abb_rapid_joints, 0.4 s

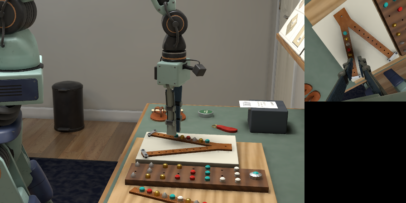R joints 20 36 5 117 -6 27 26, 443 -120 75, 1 0 -100, -59 -81 0, 20. Torso joints 403. Base. Camera 119 -1340 498, 20 94 -27, 98 -21 0
MoveAbsJ [20.4,35.6,4.9,117.3,-6.4,26.7,25.7], vmax, fine, tool0;
g_MoveTo 20.0;
Set_torso [403.0];
Set_base [0.0,0.0,0.0];

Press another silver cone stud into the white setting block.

MoveAbsJ [33.8,33.0,6.9,123.4,-9.8,23.7,9.9], vmax, fine, tool0;
Set_base [0.0,0.1,0.0];
